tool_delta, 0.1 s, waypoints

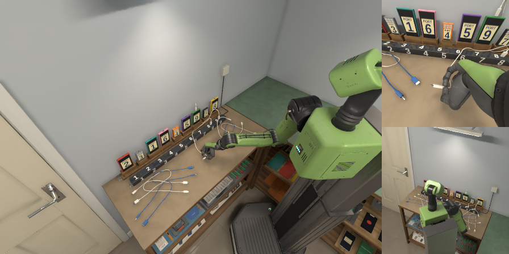R 65 1009 716, -31 88 -35, -53 14 83, 0, tips 17 38 106, 23 51 108, 7 44 66, -10 42 59. Base. Camera 1041, -2 72 70, 100 3 0

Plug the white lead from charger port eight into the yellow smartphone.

R501499498502500499501t501508496i498493496m500501499r500500500 B500500500
